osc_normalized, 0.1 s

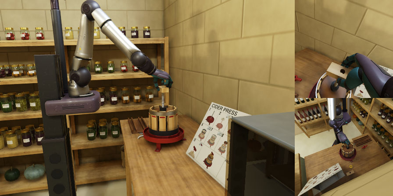R 511 -62 328, 17 34 -93, 98 -1 18, 36, tips 16 20 124, 24 71 126, 6 71 125, -10 42 56, -22 42 51. Base. Camera 199 -1204 515, 19 96 -20, 98 -20 -3

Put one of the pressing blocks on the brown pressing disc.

[0.003, -0.002, -0.006, 0.000, 0.000, 0.000, 0.56, 0.000, 0.000, 0.000, 0.000, 0.000, 0.000, 0.000, 0.000, 0.000, 0.000, 0.000, 0.000, 0.000, 0.000, 0.000, 0.000, 0.000, 0.000]
